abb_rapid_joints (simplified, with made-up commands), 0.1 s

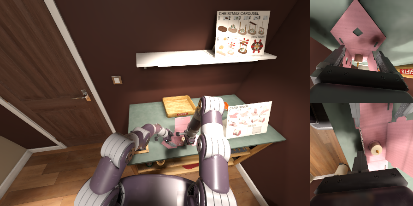R joints 8 62 -9 119 2 7 72, 418 -241 59, 1 0 -100, 99 14 1, 0. L joints -26 56 66 20 67 39 -118, 465 -149 22, 2 -65 -76, 100 3 0, 94. Torso joints 802. Base. Camera 23 2 863, 73 2 -68, 2 -100 0
T_ROB_R: MoveAbsJ [8.5,62.2,-8.7,118.7,1.6,7.1,71.6], v10, fine, tool0;
T_ROB_R: g_MoveTo 0.0;
T_ROB_L: MoveAbsJ [-25.6,56.1,65.5,19.6,67.4,39.1,-117.7], v10, fine, tool0;
T_ROB_L: g_MoveTo 94.0;
Set_torso [801.7];
Set_base [0.0,0.0,0.0];

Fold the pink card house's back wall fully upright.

T_ROB_R: MoveAbsJ [8.5,63.7,-8.4,117.7,1.3,7.1,71.9], v60, fine, tool0;
T_ROB_L: MoveAbsJ [-26.8,53.8,68.7,19.8,70.0,37.0,-118.1], v150, fine, tool0;
Set_torso [800.6];
Set_base [0.0,-0.1,0.0];
